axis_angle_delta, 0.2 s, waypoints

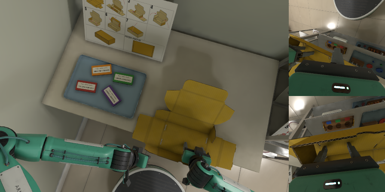R 485 -52 838, 45 0 -89, 0 100 0, 68. L 381 148 864, 11 -44 -89, 2 90 -44, 0. Base. Camera 443 180 1798, 21 6 -98, 30 -95 1

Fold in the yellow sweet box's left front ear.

right position: -0.2 -0.1 -1.4; rotation: -0.11 0.97 0.20 1.5; gripper: 6.8
left position: 0.1 0.1 -1.0; rotation: 0.83 0.55 0.03 0.2
base: 0.0 0.0 0.0
